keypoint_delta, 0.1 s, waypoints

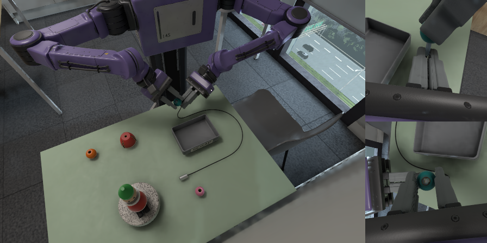R -31 553 432, 65 75 -10, -62 45 -64, 29. L -9 593 450, -68 46 -58, -65 0 76, 6. Base. Camera 672, -1 85 53, 100 2 0

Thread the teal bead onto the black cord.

R502508504482513482517487518 L500500500503500496496500504 B500500500
